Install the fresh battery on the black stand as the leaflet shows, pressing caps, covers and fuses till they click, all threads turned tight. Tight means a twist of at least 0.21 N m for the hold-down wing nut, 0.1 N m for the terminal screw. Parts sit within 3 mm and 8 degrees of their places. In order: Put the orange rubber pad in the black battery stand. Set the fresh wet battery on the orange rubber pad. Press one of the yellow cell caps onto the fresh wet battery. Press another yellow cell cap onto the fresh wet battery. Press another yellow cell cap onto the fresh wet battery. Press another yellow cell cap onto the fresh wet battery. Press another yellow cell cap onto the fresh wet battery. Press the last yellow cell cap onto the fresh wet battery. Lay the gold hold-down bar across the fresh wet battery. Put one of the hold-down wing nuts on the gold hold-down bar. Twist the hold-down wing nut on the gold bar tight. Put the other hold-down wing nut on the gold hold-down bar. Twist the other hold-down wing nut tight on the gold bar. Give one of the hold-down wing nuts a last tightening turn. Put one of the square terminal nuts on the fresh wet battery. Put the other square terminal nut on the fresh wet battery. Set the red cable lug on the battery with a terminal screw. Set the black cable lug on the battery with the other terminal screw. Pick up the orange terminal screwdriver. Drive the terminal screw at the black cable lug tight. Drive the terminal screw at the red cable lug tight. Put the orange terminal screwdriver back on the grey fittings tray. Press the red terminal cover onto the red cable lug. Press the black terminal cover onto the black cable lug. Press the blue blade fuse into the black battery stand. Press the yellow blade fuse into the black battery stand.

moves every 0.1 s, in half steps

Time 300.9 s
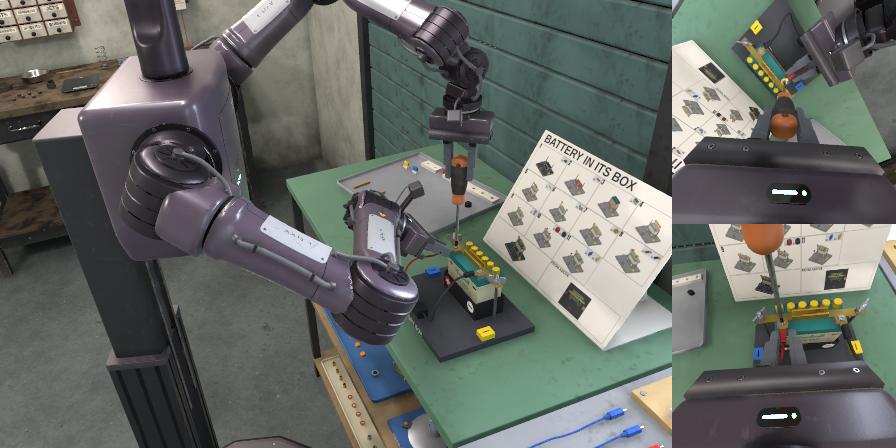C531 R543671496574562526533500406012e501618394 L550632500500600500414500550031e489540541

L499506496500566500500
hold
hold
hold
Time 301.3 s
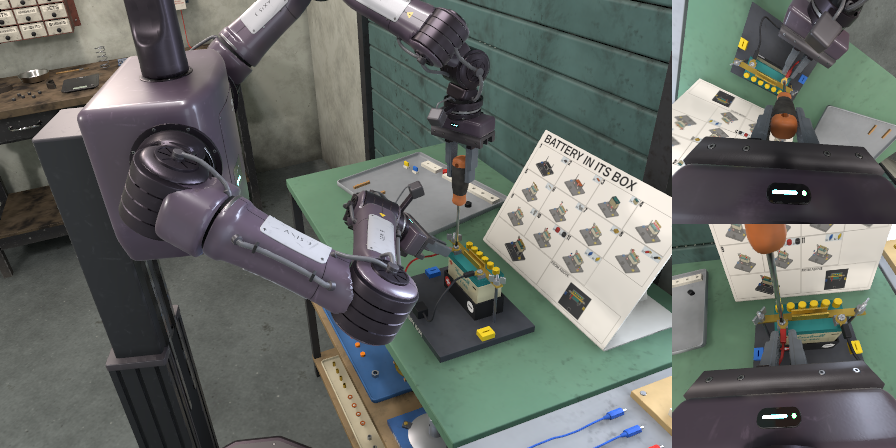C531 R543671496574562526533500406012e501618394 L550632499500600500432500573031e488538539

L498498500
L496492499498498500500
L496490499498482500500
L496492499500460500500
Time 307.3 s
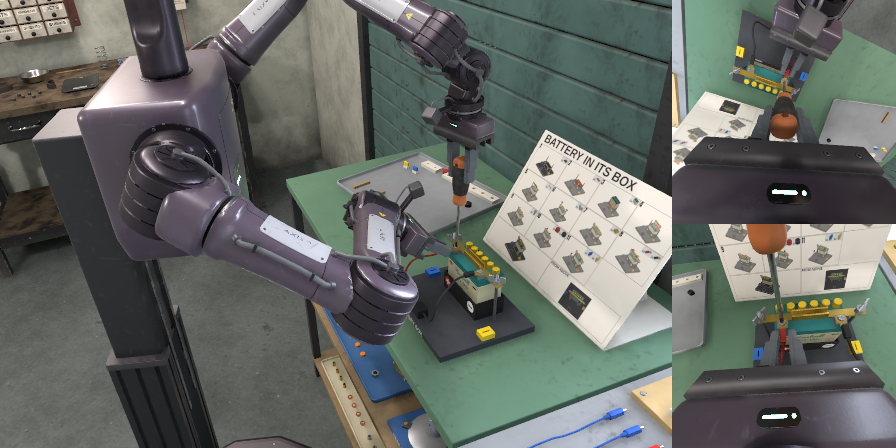C531 R543671496574562526533500406012e501618395 L550632499500600500444500583031e487536537

L496498499
L496492499500498500500
L496490499500482500500
L496494501500460500500
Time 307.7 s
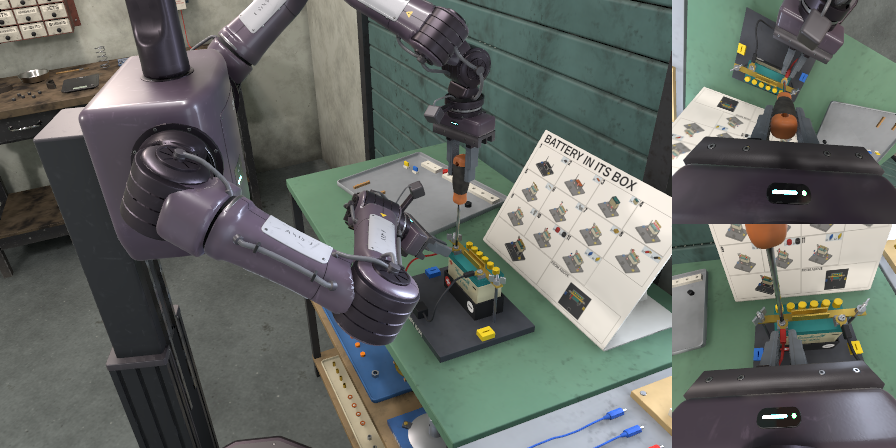C531 R543671496574562526533500406012e501618394 L550631499500600500436500577031e487536538

L493498503500430500500
L493498503500406500500
L494498501500398498500
L492498501500396500500
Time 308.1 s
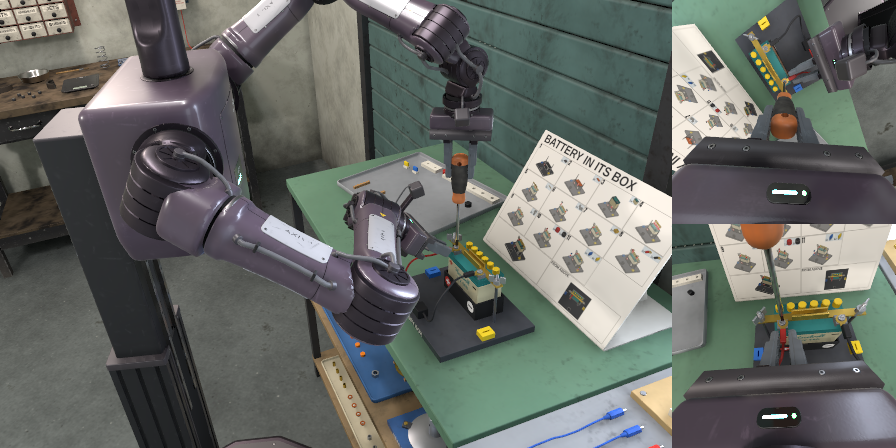C531 R543671496574562526533500406012e501618394 L549631499500600500402500518031e489540542

L492498501500394500500
L492500499500394500500
L492500497500396500500
L492498497500396500500e506510499
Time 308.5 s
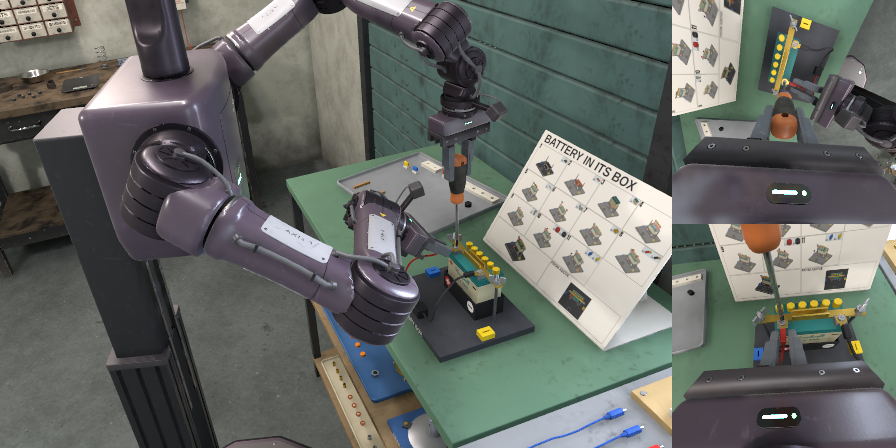C531 R543671496574562526533500406012e501618394 L548631499500600500419500442031e491545546

L492498497500394500500e503502494
L493498495502394500500e503502492
L495498493500396500500e505504493
L497498493500396500500e503502492
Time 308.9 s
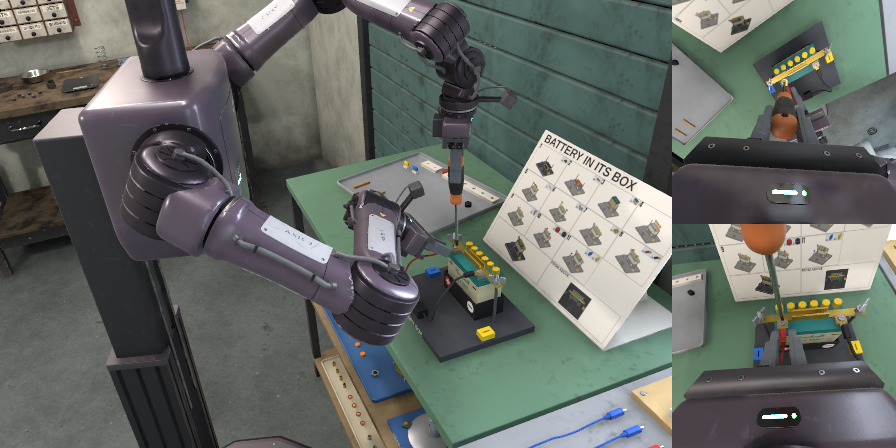C531 R543671496574562526533500406012e501618394 L548631498500600500485500401031e491545546

L497498495500394500500e503500490
L497498495502394500500e503502490
L499498494502394500500e504500488
L499498494500394500500
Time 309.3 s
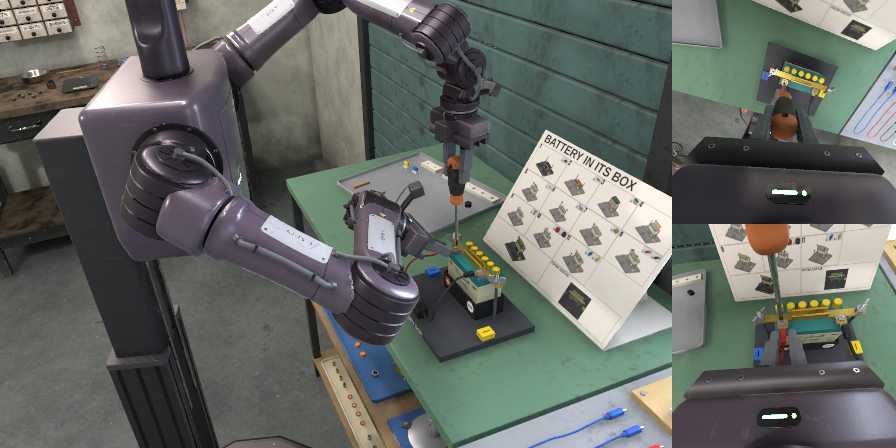C531 R543671496574562526533500406012e501618394 L548631497500600500561500420031e491545545

L501498496500394500500e505504493
L500500498500394500500e504502488
L503498496500396498500e504502488
L502498498500396500500e504502488
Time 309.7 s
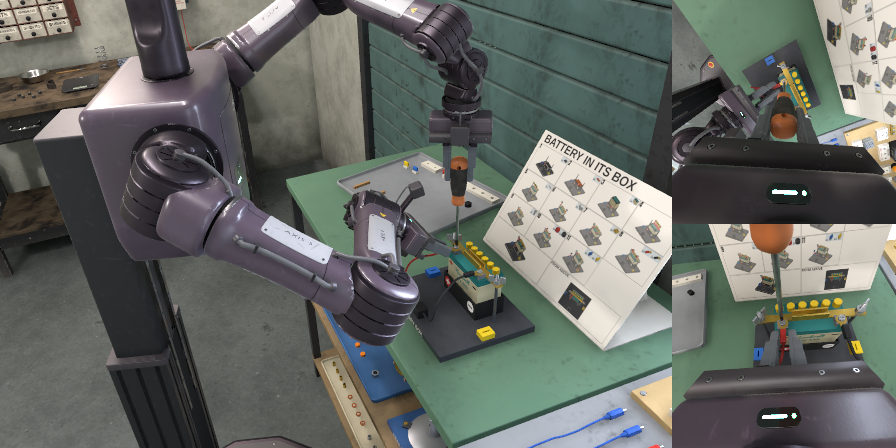C531 R543671496574562526533500406012e501618394 L549631497500600500599500488031e492545544

L502498500500394500500e505504491
L500498500500400500500e507506493
L500498500500424500500e503500490
L498500500500452500500
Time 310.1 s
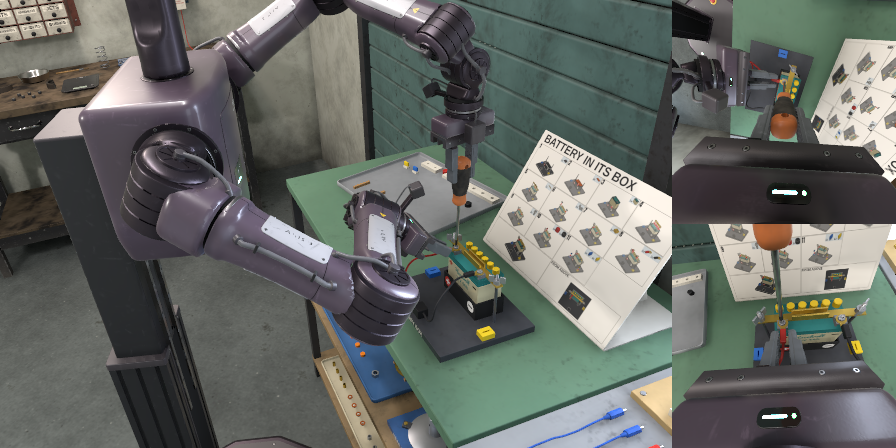C531 R543671496574562526533500406012e501618394 L550631497500600500587500550031e492545544

L498500500500476500500
L498502500
L496508499
L496510499500508500500
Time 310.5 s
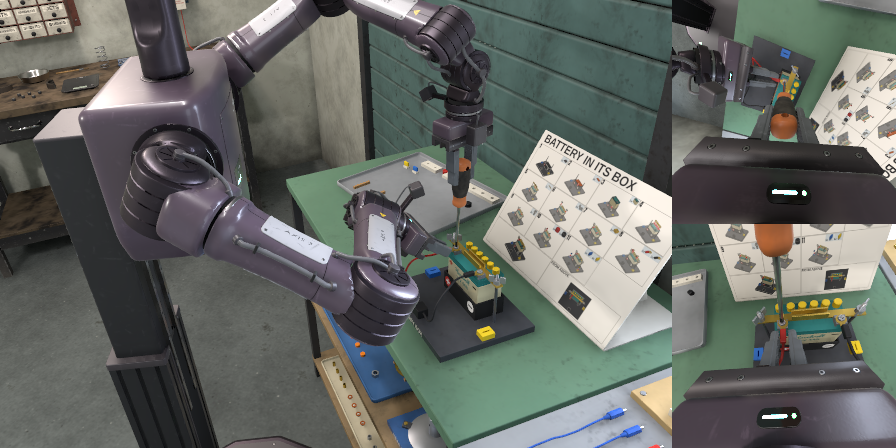C531 R543671496574562526533500406012e501618394 L550632497500600500583500555031e492546544

L494506499500544500500
L494506499500584500500
L492506499500602500500
L492508501500606500500
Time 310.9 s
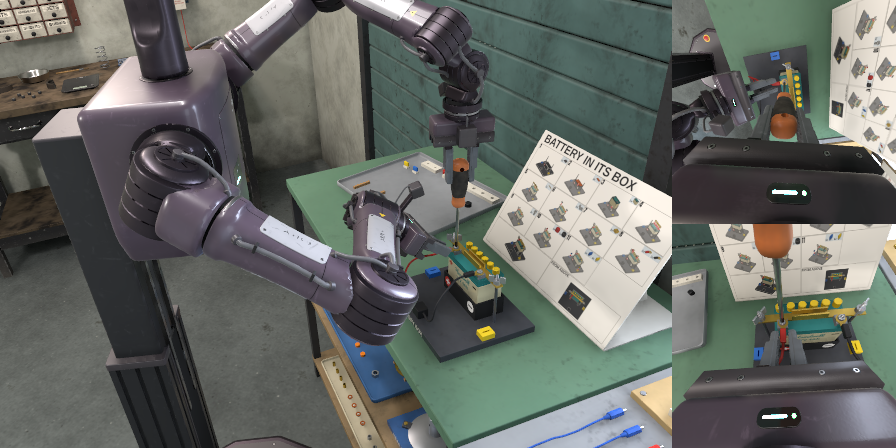C531 R543671496574562526533500406012e501618394 L549632497500600500600500498031e491544543

L492508501500606500500
L493508503500606500500
L493508503500608498500e499496494
L493508503500608498500e502504500
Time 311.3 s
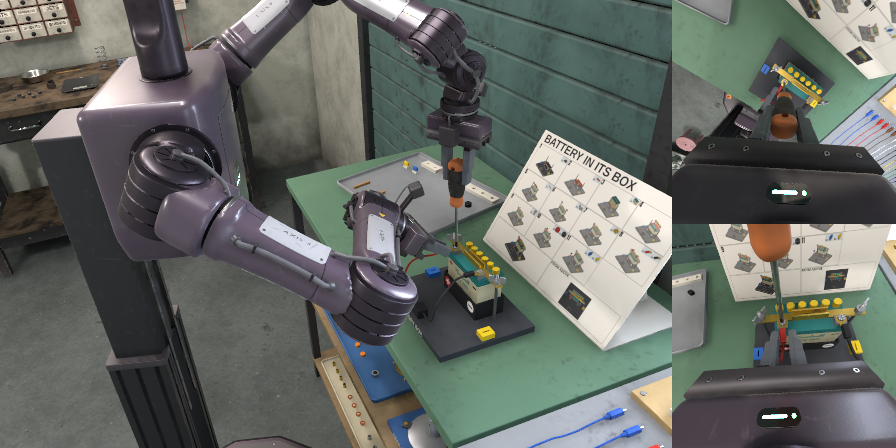C531 R543671496574562526533500406012e501618394 L548632497500600500569500427031e489540541

L495508503500606498500e504506503
L497508506500606500500e504506503
L497508506500606500500e506506503
L497508506500606498500e505508505
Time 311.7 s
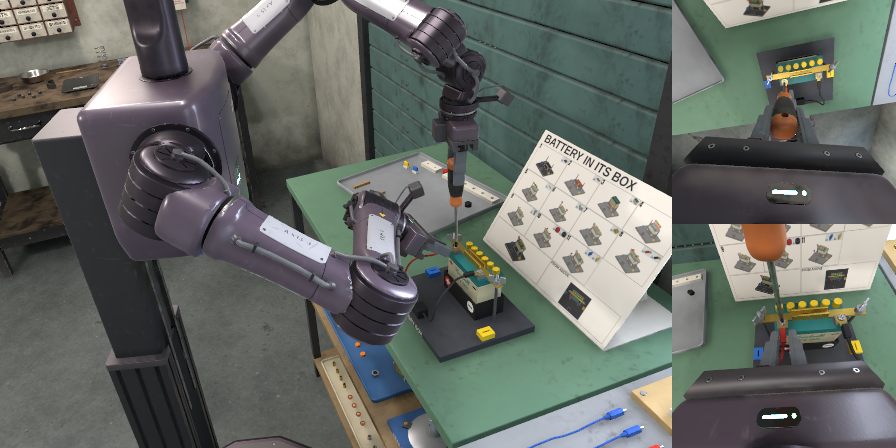C531 R543671496574562526533500406012e501618394 L548632498499600500497500400031e489540542

L499508504500608498500e504508503
L501508504500608500500e504508501
L501508504498606500500e506508501
L501508504498606500500e504506503
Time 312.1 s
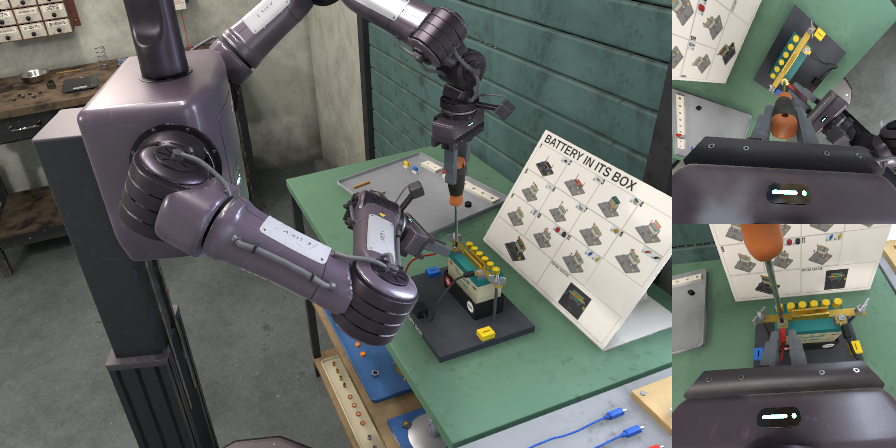C531 R543671496574562526533500406012e501618394 L548632499499600500427500432031e489541543

L502508502498608498500e506508501
L502508500500608498500e507506497
L502508498500606500500e508510497
L502508498500606500500e507508497
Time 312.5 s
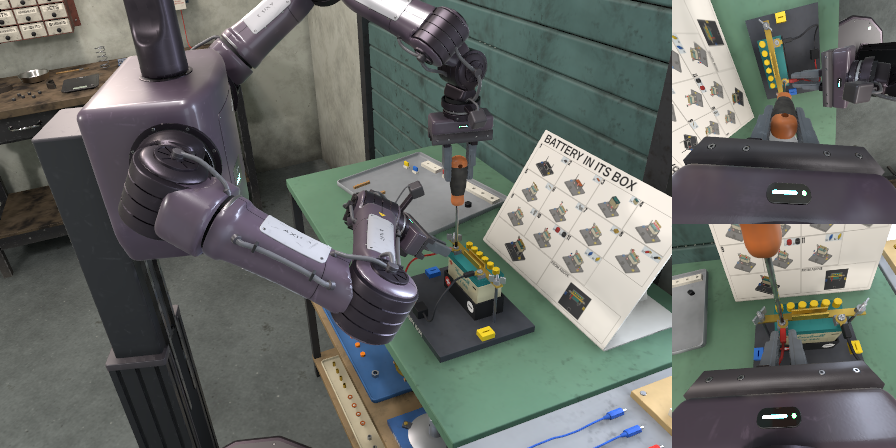C531 R543671496574562526533500406012e501618395 L549632500500600501400500504031e489541542

L502508498498606500500e507508495
L502508498498608500500e501500490
L501508496500608500500
L499508496500600500500
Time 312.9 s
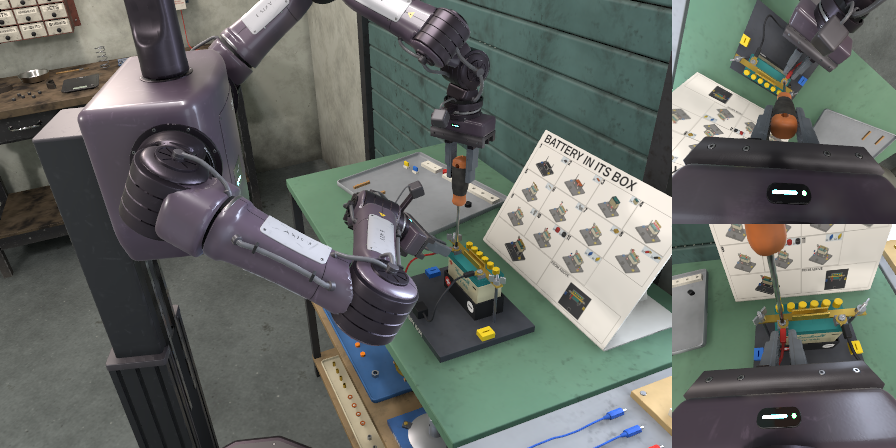C531 R543671496574562526533500406012e501618394 L550632499500600500433500574031e488539540

L499508496500562500500
L498508498500524500500
hold
hold
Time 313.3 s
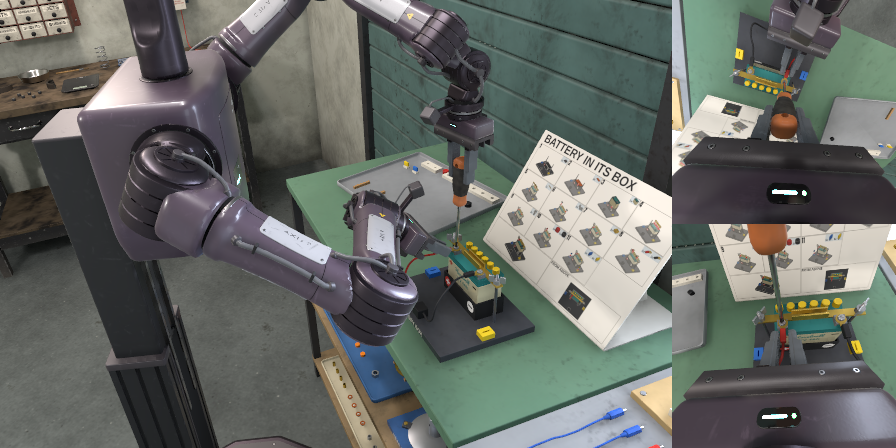C531 R543671496574562526533500406012e501618394 L550632499500600500448500585031e488538538

L496500499
L496492499500498500500
L496492501500480500500
L496494501500458500500
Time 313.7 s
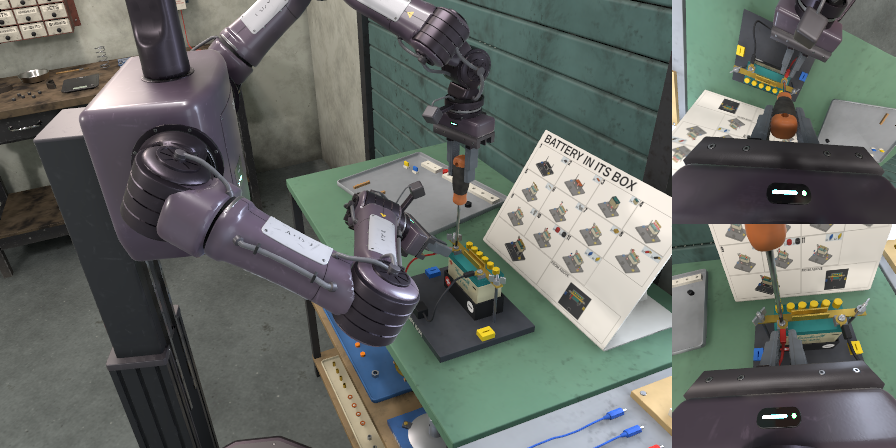C531 R543671496574562526533500406012e501618394 L550632499500600500439500579031e487537539

L494496501500432500500
L493498503500408500500
L492500503500396500500
L492498501500396500500
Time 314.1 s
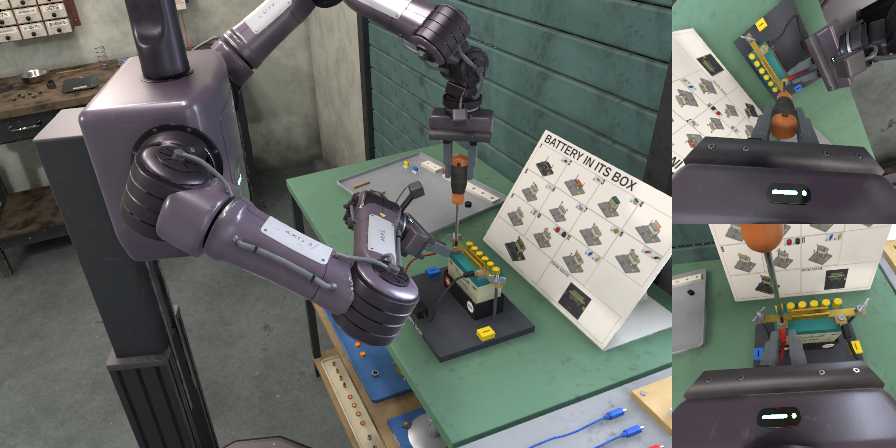C531 R543671496574562526533500406012e501618394 L549631500500600500402500521031e489542543

L492498499500396500500
L492498499500394500500
L492498499500394498500e508512503
L492498497500396500500e505504497
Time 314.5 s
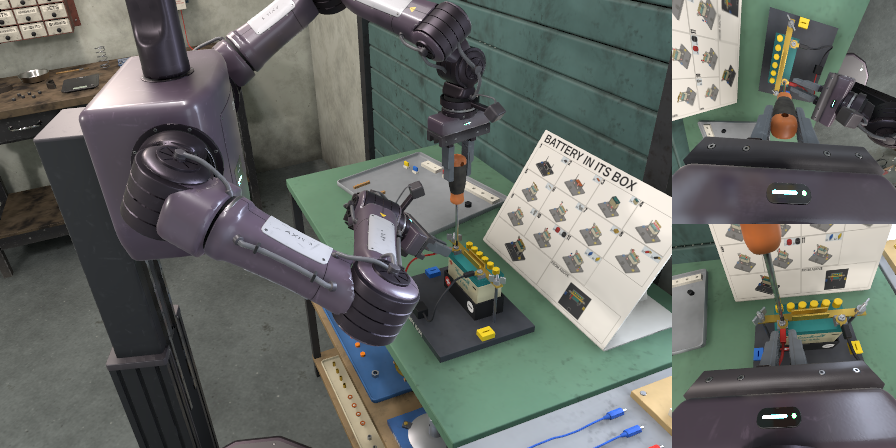C531 R543671496574562526533500406012e501618394 L548631500500600500416500445031e491545546

L493498495500396500500e503500490
L495500495500394500500e503500490
L495500495502394500500e503500490
L495498495500394500500e507506493
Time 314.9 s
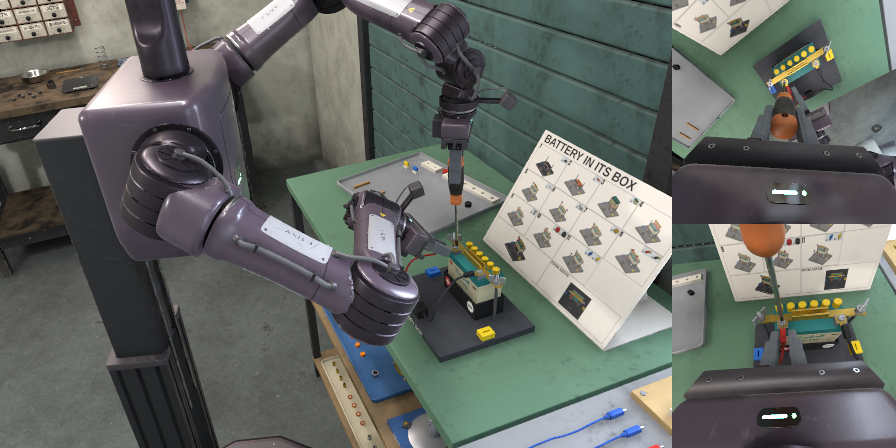C531 R543671496574562526533500406012e501618394 L548631499500600500481500402031e491545546

L497498493500394500500e505504493
L497498495500394500500e504500488
L499498496500394500500e506502489
L499498496500394500500e504500488
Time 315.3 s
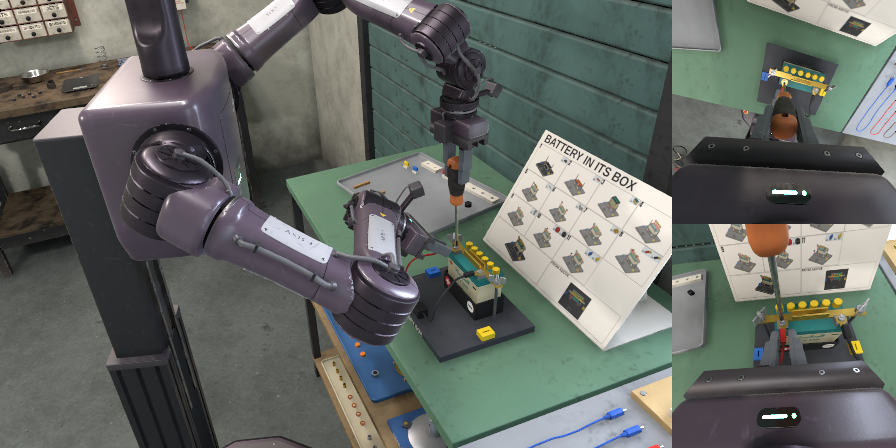C531 R543671496574562526533500406012e501618394 L548631498500600500557500418031e491545545

L501498494500396500500
L501498496500396500500e508506489
L500500498502394500500e506504489
L502498498502394500500e504502488
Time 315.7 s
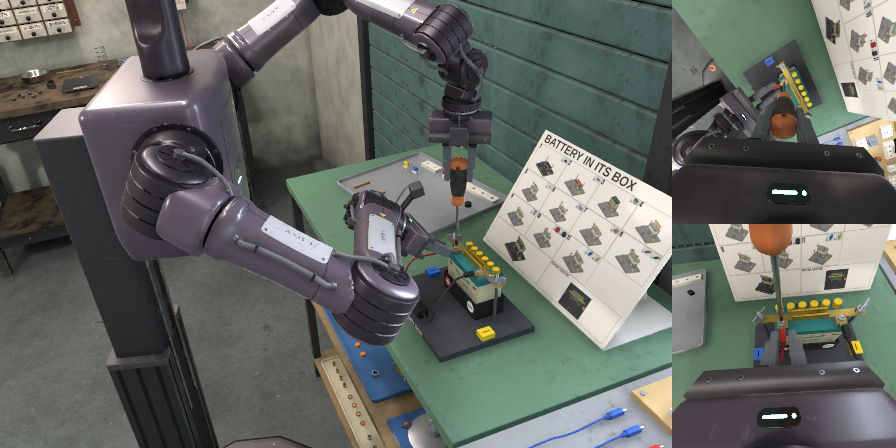C531 R543671496574562526533500406012e501618394 L549631497500600500599500484031e492546544

L502498498500394500500e504500488
L502498498500400500500e503502492
L500498500500424500500
L498498502500452500500
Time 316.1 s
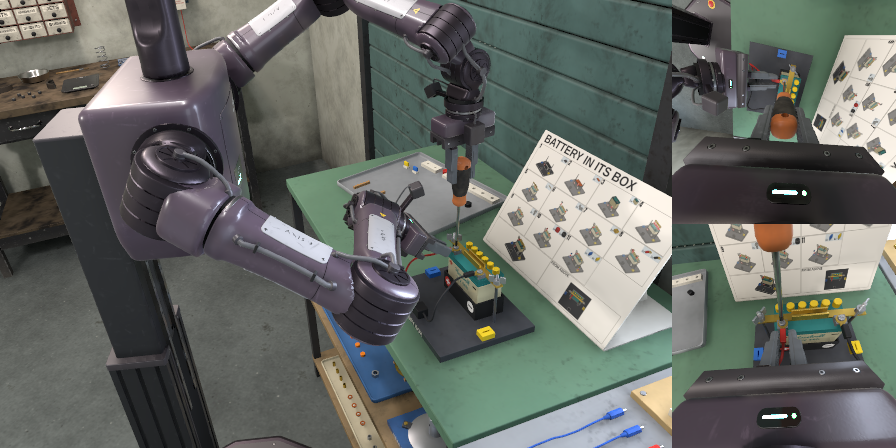C531 R543671496574562526533500406012e501618394 L550631497500600500589500547031e492546544

L498502502500476500500
L498504500
L496506499
L496510499500508498500
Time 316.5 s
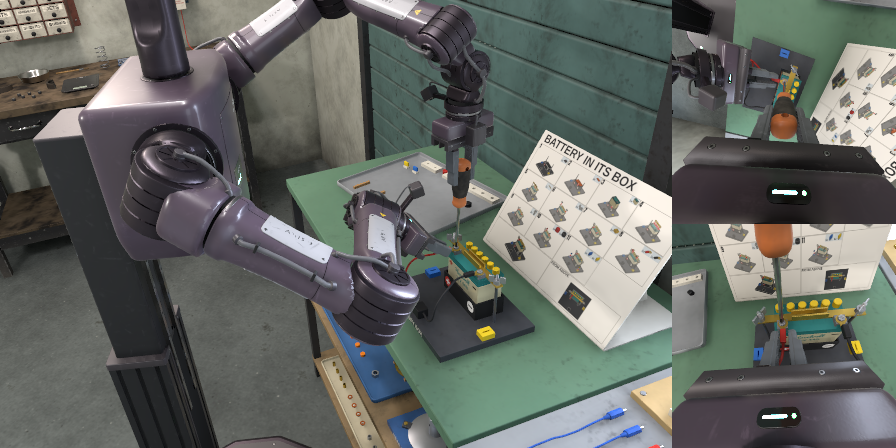C531 R543671496574562526533500406012e501618394 L550632497500600500586500552031e493547544

L494508499502544500500
L494508499500584500500e496486485
L494508501500604500500e494486487
L494508501502608500500
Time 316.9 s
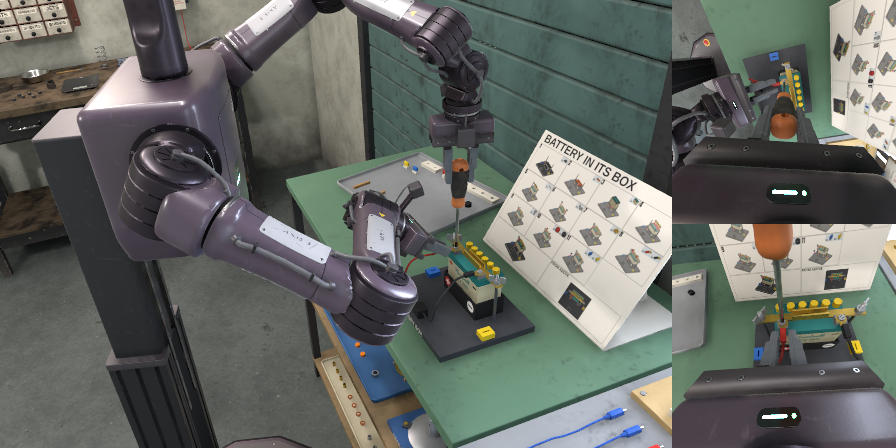C531 R543671496574562526533500406012e501618395 L549632497500600500600500493031e491544543

L494508501502608500500
L493508503500610500500
L493508505500610498500e495490495
L493508505500608498500e500500502
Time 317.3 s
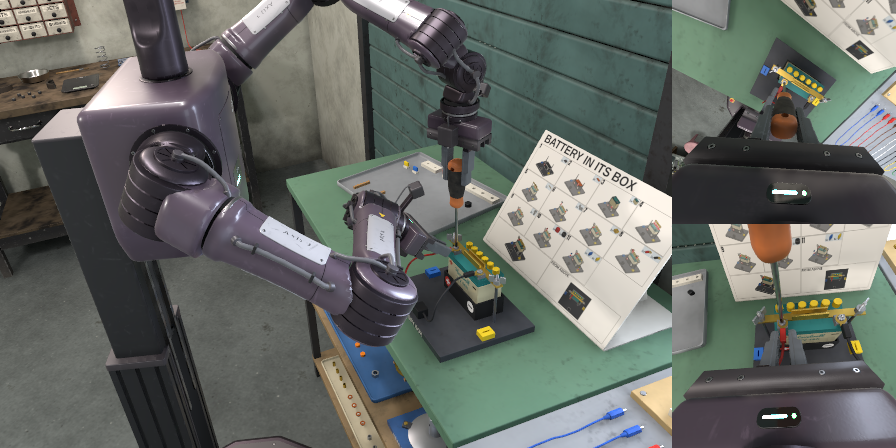C531 R543671496574562526533500406012e501618394 L548632497500600500564500423031e489541541

L495508505500608500500e502502502
L497508506500610500500e504504503
L497508506500608498500e505508505
L499508506500608498500e504508503
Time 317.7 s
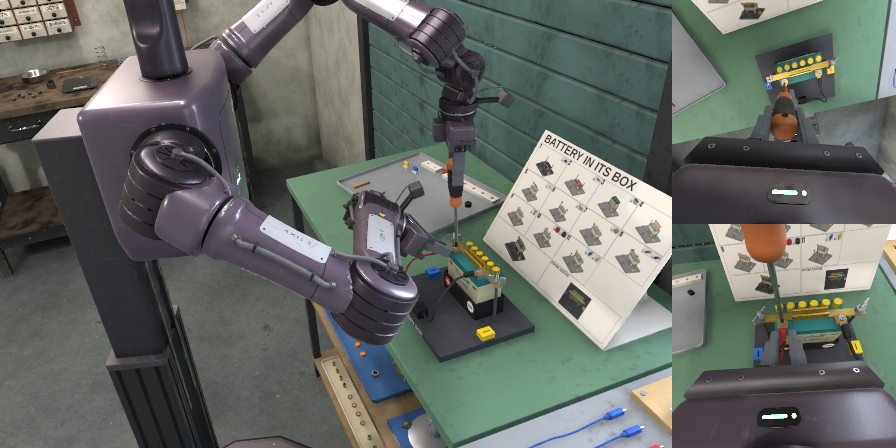C531 R543671496574562526533500406012e501618394 L548632498499600500499500400031e489541542

L499508506500608500500e504508501
L501508504500602500500e504506501
L500508502500564498500e504506501
L498508500500524498500
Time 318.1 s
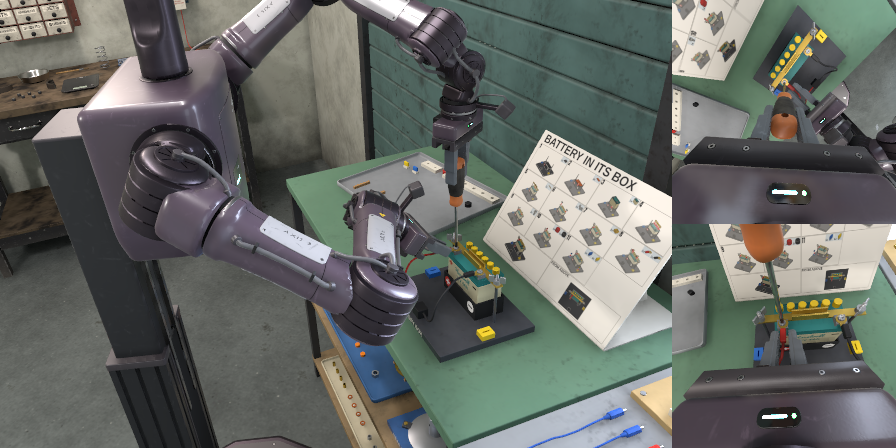C531 R543671496574562526533500406012e501618394 L548632499500600500437500423031e489541543

L498508500
hold
L498508500500508500500
L500508502500544500500e506508501
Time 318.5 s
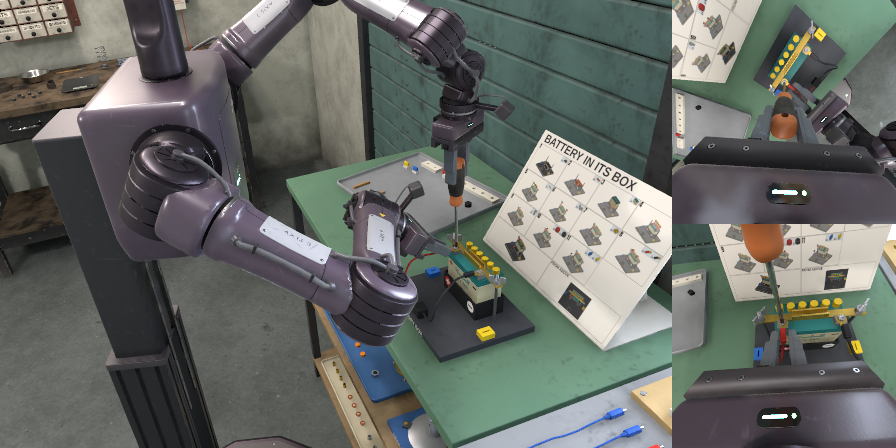C531 R543671496574562526533500406012e501618394 L548632499500600501431500427031e489541542

L502508502500584500500e506508501
L502508502500602500500e506508499
L502508500500598500500e506510501
L500508500500562500500e508512503
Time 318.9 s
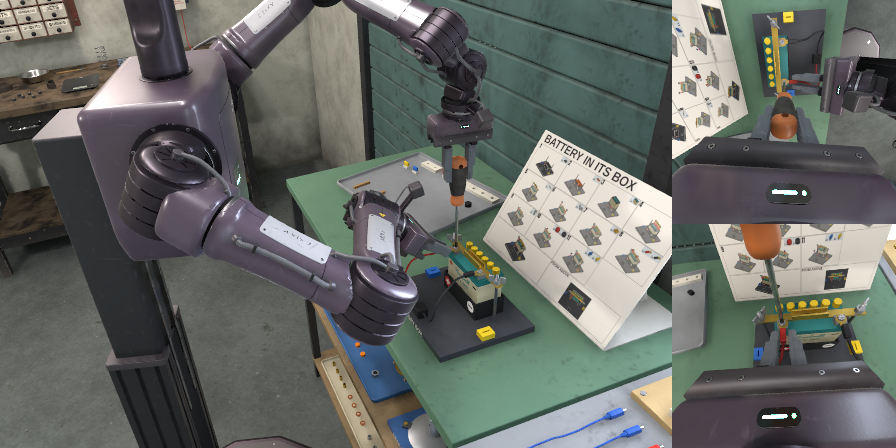C531 R543671496574562526533500406012e501618394 L549632499500600501401500487031e489541543

L500508500498524500500e506510503
hold
hold
L498508500500534498500
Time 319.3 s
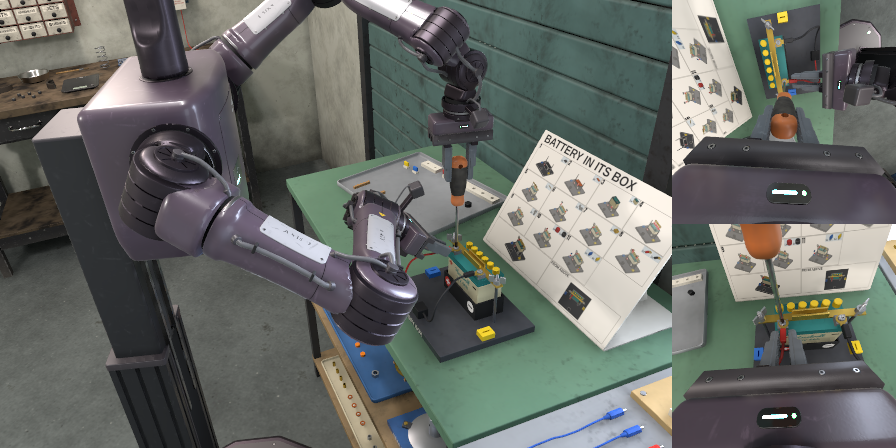C531 R543671496574562526533500406012e501618394 L549632500500600500400500494031e490542543

L500508498500568498500e505504497
L502508498500582500500e505504495
L502508498500578500500
L500508498500548500500
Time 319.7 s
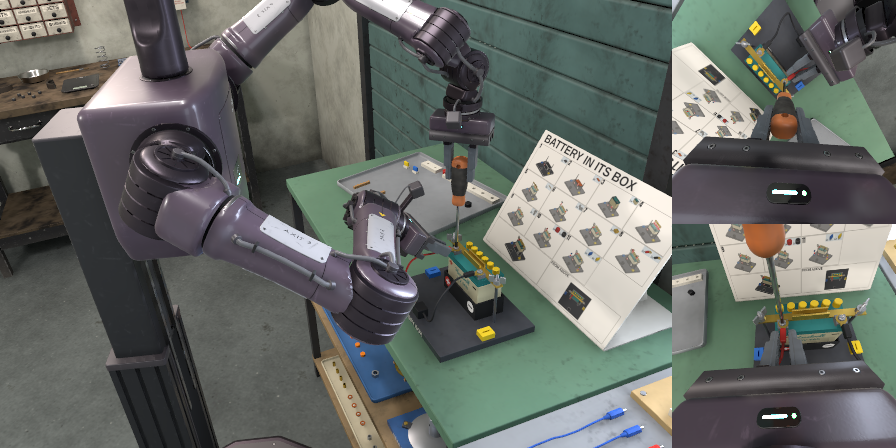C531 R543671496574562526533500406012e501618395 L550632499500600500412500547031e489540542

L498508500500518500500
L496508499
hold
L496508499500508500500
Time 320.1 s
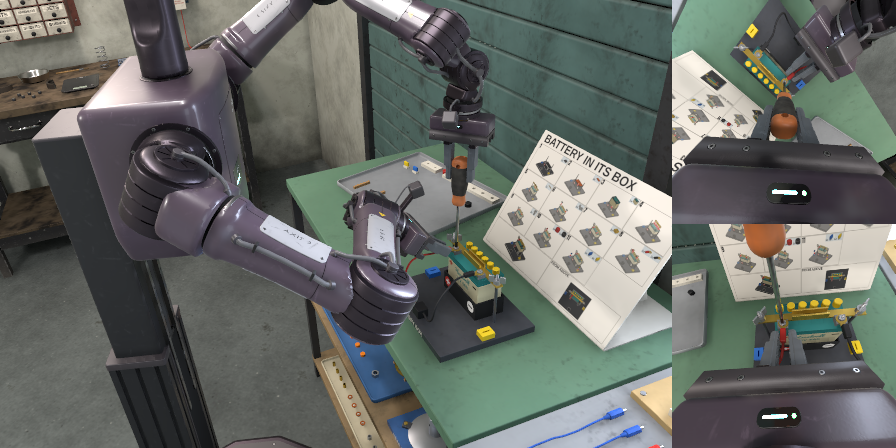C531 R543671496574562526533500406012e501618395 L550632499500600500414500550031e489540541

L498508498500546500500
L499508496500582500500
L498508498500562500500
L496508497500524500500
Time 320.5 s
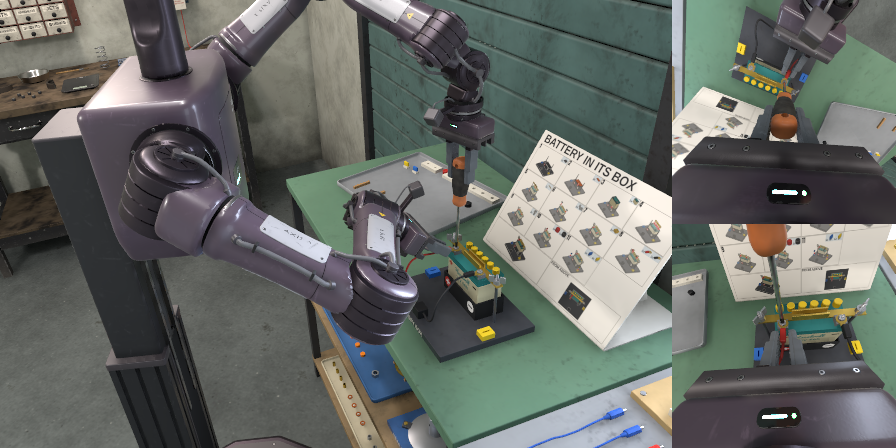C531 R543671496574562526533500406012e501618395 L550632499500600500440500580031e488538539

L496508499
hold
L498506500
L496500499
L496492499500498500500
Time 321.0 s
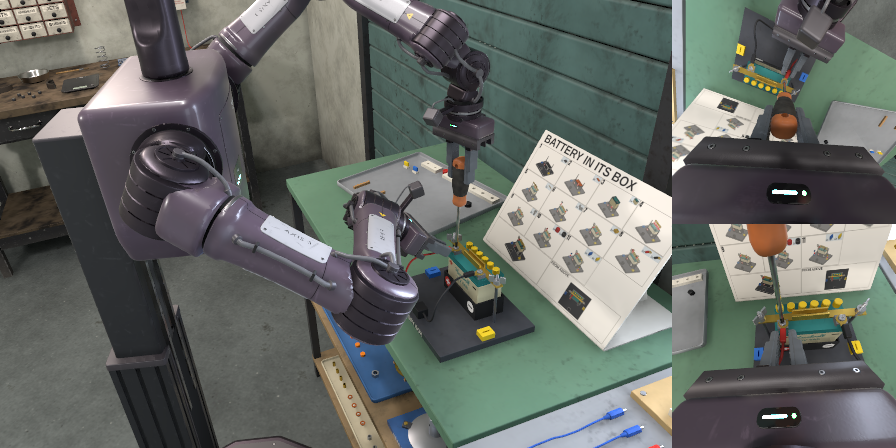C531 R543671496574562526533500406012e501618394 L550632499500600500440500580031e488537539

L496492501500482500500
L496494501500460500500
L494496501500432500500
L494498501500408500500
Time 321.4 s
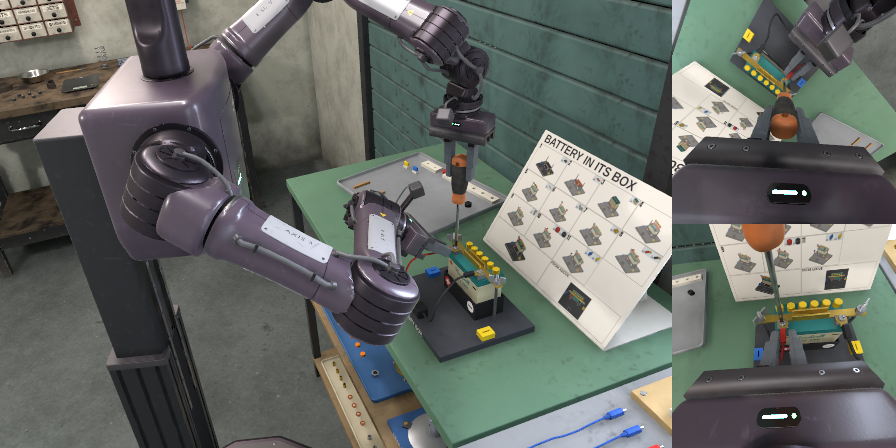C531 R543671496574562526533500406012e501618394 L550631499500600500414500551031e488539541

L494500501500398500500
L492498499500394500500
L492498499500394500500
L492498499500396500500
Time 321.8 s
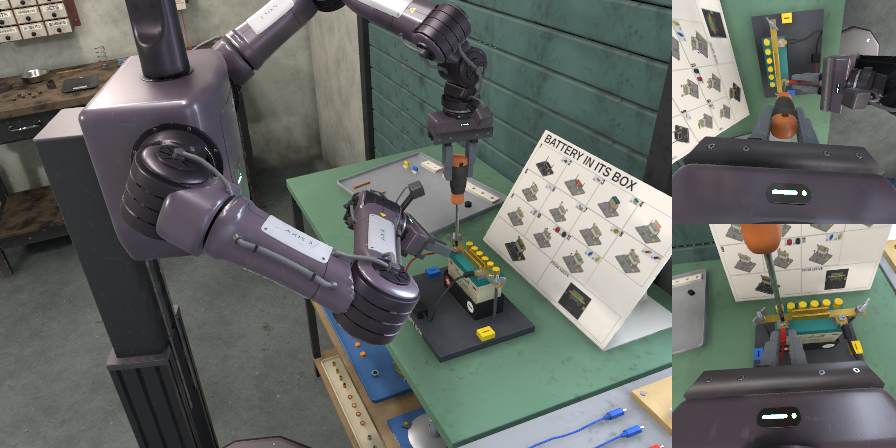C531 R543671496574562526533500406012e501618394 L549632500500600500403500474031e491544545

L492498497500396500500e506512501
L493498495500394500500e503504496
L493498495502394500500e503500492
L493498495502394500500e505504495
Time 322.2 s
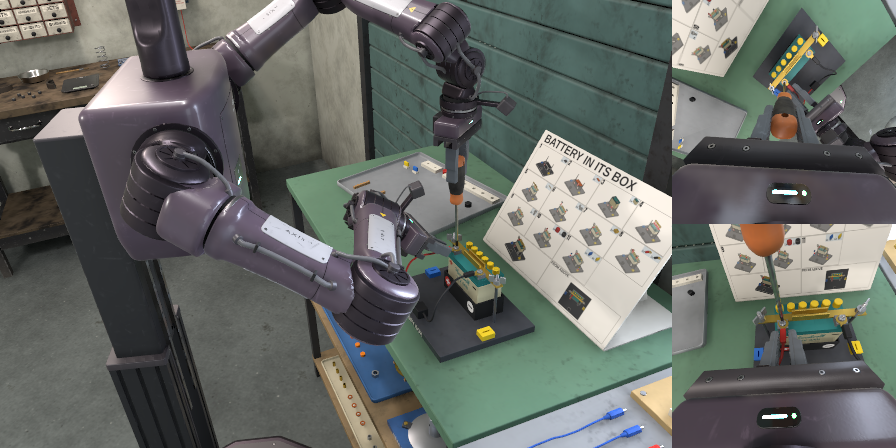C531 R543671496574562526533500406012e501618394 L548631499500600500451500413031e491545546

L495500495500394500500e503502492
L495500495500394500500e503504492
L497498493500396500500e505502491
L499498494500396500500e504500488
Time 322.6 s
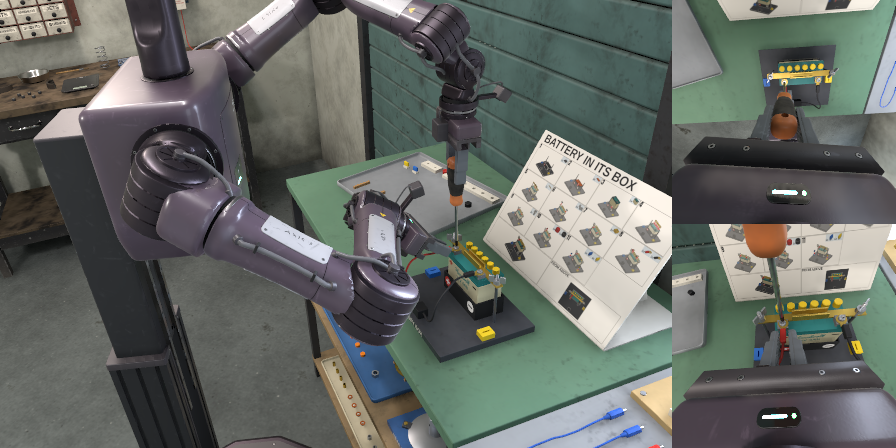C531 R543671496574562526533500406012e501618394 L548632498500600500528500404031e491545546

L499498494502394500500e506504489
L499498494502394500500e505504491
L501498496500394500500e505504493
L500498498500394500500e503502490
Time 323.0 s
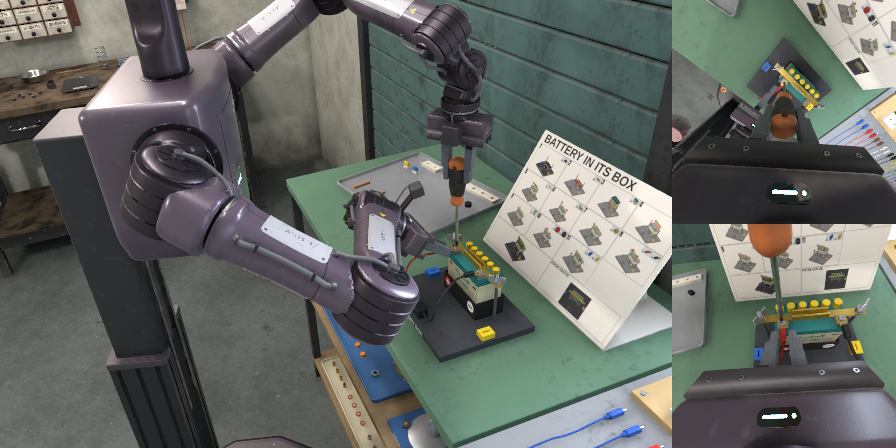C531 R543671496574562526533500406012e501618394 L548632497500600500588500453031e492545545

L502498498500394500500e505504491
L503498496500394500500e505502491
L502500498500394500500e507508493
L500500500502400500500e505506493
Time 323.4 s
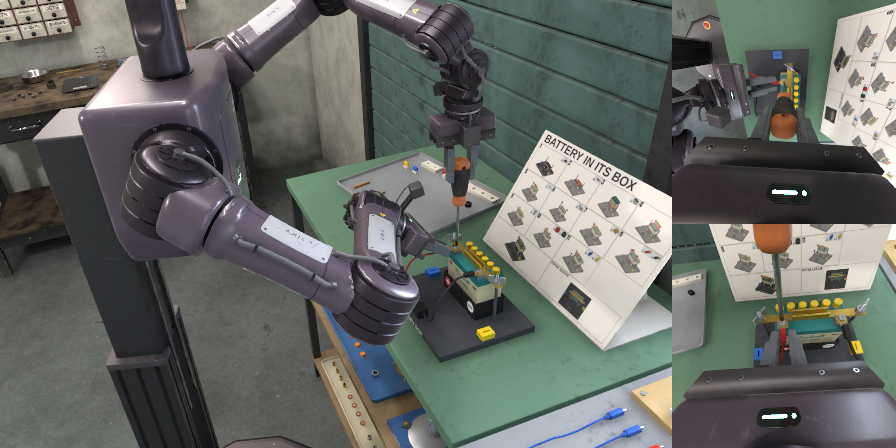C531 R543671496574562526533500406012e501618394 L549632497500600500595500531031e492546544

L500498500500424500500
L500498500500452500500
L498500500500476500500
L498502500
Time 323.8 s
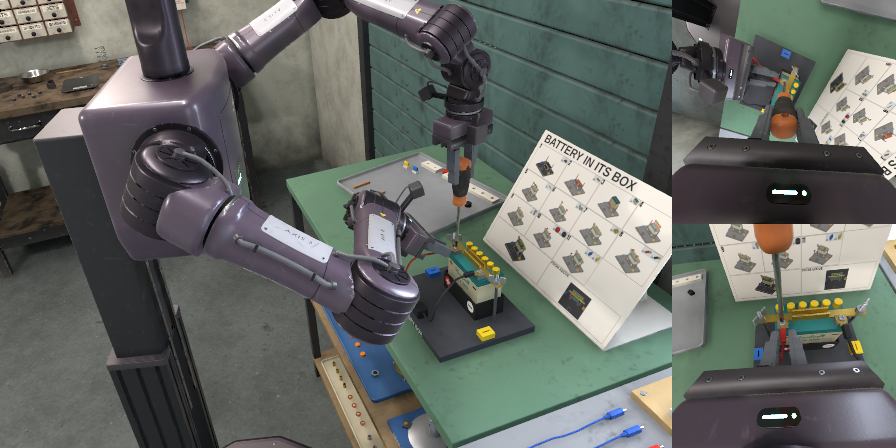C531 R543671496574562526533500406012e501618394 L550632497500600500581500559031e493547544

L496508499
L496510499500508500500
L494508499502540500500e498492488
L494508499502568500500e496488485
